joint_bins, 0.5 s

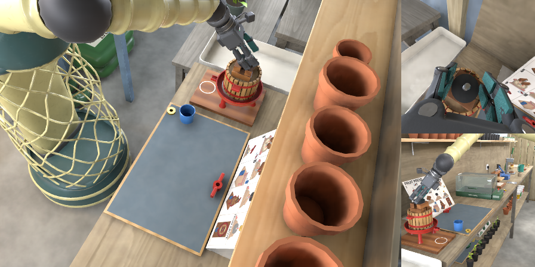R joints 111 -2 62 97 -118 -50 -90, 744 315 243, 58 29 -76, 45 -89 0, 58. Torso joints 776. Base. Camera 962 -488 1010, -22 49 -84, 86 51 8

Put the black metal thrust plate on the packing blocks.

128 128 128 128 128 128 128 154 128 128 128 128
